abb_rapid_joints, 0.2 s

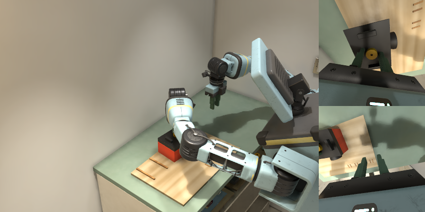R joints 133 28 -83 92 104 -102 -104, 510 -114 1075, 1 2 -100, -16 -99 -2, 30. L joints 127 15 -90 68 -84 96 -75, 602 89 996, 1 1 -100, -79 61 0, 41. Torso joints 391. Base. Camera -110 1240 2031, 48 -69 -54, -83 -56 -3
T_ROB_R: MoveAbsJ [132.7,27.5,-82.6,91.7,103.9,-102.5,-104.3], vmax, fine, tool0;
T_ROB_R: g_MoveTo 30.1;
T_ROB_L: MoveAbsJ [126.9,15.2,-90.2,67.6,-83.7,95.6,-75.1], vmax, fine, tool0;
T_ROB_L: g_MoveTo 41.1;
Set_torso [391.4];
Set_base [0.0,0.0,0.0];

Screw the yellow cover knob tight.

T_ROB_L: MoveAbsJ [127.1,15.3,-90.7,67.7,-83.4,95.3,-46.6], vmax, fine, tool0;
Set_base [0.0,0.1,0.0];
